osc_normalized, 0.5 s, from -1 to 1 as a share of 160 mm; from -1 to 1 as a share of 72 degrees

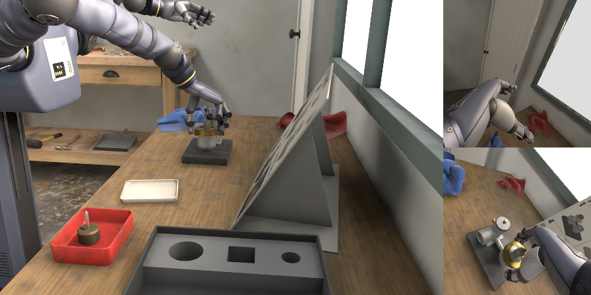R 551 -82 89, -1 -2 -100, 87 48 -1, 65, tips 15 7 124, 24 87 126, 6 87 125, -10 41 65, -21 39 59. L 489 242 346, 86 -15 -50, -29 -93 -23, 96, tips 15 12 123, 21 -106 124, 4 -106 125, -13 -107 122, -28 -104 102. Base. Camera 719 -1099 396, -12 94 -33, 99 13 1

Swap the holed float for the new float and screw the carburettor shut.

[0.003, -0.001, -0.001, 0.004, 0.000, 0.476, -0.36, 0.000, 0.000, 0.000, 0.000, 0.000, 0.000, 0.000, 0.000, 0.000, 0.000, -0.006, 0.005, 0.000, 0.000, 0.000, 0.000, 0.000, 0.000, 0.000, 0.000, 0.000, -1.00, 0.000, 0.000, 0.000, 0.000, 0.000, 0.000, 0.000, 0.000, 0.000, 0.000, 0.000, 0.000, 0.000, 0.000, 0.000, 0.000, 0.000, 0.000]
